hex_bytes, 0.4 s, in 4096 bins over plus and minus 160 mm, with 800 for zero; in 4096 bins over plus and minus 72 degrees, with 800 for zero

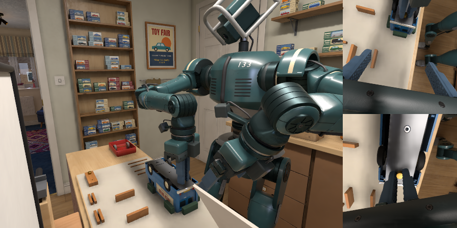R 27 293 499, 0 100 0, 59 0 81, 11. L 107 226 379, -31 82 48, 84 0 54, 100. Base. Camera 390, 0 21 98, 100 2 0

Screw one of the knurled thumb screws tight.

7F88068027FF7FE662C2880080080080080080017C800800800
